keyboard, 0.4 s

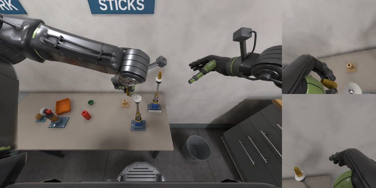R 221 270 360, -63 74 23, 34 0 94, 96, tips 15 -12 123, 21 106 124, 4 106 125, -13 107 122, -28 104 102. L -56 332 303, 0 100 1, 51 1 -86, 12, tips 16 -33 124, 24 -60 126, 7 -60 125, -10 -41 57, -22 -41 52. Base. Head 0 49. Camera 674, 0 75 66, 100 0 0

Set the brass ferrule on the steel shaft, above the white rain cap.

L> d8 r5 s4 x12
